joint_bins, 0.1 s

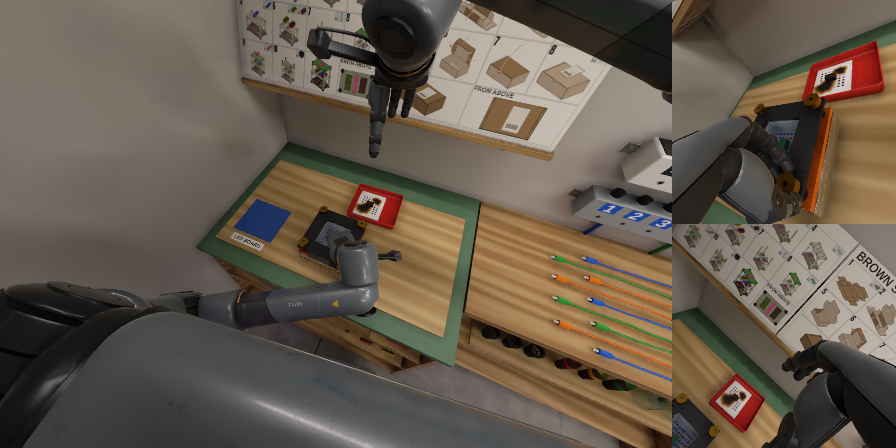R joints 96 44 -62 101 -111 94 -106, 503 48 454, 0 0 -100, 100 0 0, 96, tips 17 -13 122, 29 106 123, 6 107 125, -18 107 121. L joints 10 26 -62 116 -15 -103 97, 414 78 102, 0 -1 -100, -82 -57 1, 21, tips 17 -27 124, 25 -64 124, 6 -64 124, -13 -40 66. Torso joints 770. Base. Head 16 56. Camera 118 19 713, 54 15 -83, 28 -96 0

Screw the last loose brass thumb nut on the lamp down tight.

128 127 128 127 128 128 128 255 128 128 128 128 128 128 128 128 128 128 128 128 128 145 125 139 134 151 108 7 129 120 123 128 133 126 128 133 126 128 128 128 128 128 128 128 128 128
